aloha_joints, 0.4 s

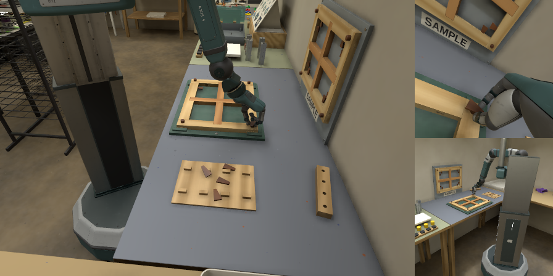R joints -53 84 77 -19 12, 413 497 852, -9 9 -99, 73 68 0, 2, tips 15 35 124, 16 60 125, 6 44 73. Torso joints 900. Base. Camera 1019 25 1366, -71 34 -62, 43 90 1
[-0.917, 1.469, 1.346, -0.329, 0.213, 0.02, 0.015, 0.035, 0.124, 0.016, 0.060, 0.125, 0.006, 0.044, 0.073, 0.900, 0.000, 0.000, 0.000]

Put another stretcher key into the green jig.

[-0.923, 1.400, 1.472, -0.389, 0.194, 0.00, 0.015, 0.036, 0.124, 0.015, 0.058, 0.125, 0.006, 0.044, 0.073, 0.900, 0.000, 0.000, 0.000]
